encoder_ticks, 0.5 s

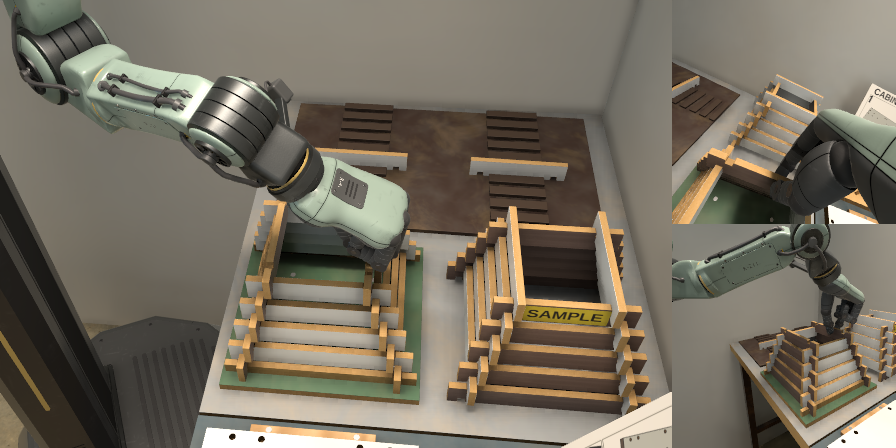R joints 63 -2 110 26 -79 -25, 381 -338 171, 11 14 -98, 84 -55 1, 0, tips 20 45 148, 22 67 150, 8 54 76, -13 52 68. Torso joints 835. Base. Camera 160 -864 818, 22 65 -73, 94 -34 -2
2764,2025,3302,2342,1151,1768,0,20,45,148,22,67,150,8,54,76,-13,52,68,835,0,0,2048

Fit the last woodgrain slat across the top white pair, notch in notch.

2759,2032,3292,2339,1154,1770,0,21,50,148,22,62,149,8,54,76,-13,52,68,835,0,0,2048
